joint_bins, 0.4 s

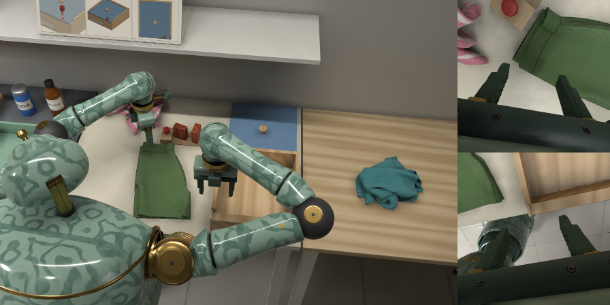R joints 144 70 -106 135 153 -117 98, 372 -279 188, 1 0 -100, 9 -100 0, 70. L joints 97 -2 -67 55 118 -132 40, 614 -1 101, 0 1 -100, -88 -48 0, 67. Torso joints 201. Base. Camera -340 -425 1213, 64 10 -77, 18 -98 2

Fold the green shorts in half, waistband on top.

132 139 126 125 133 115 125 161 118 123 136 119 109 133 75 155 128 128 128 128
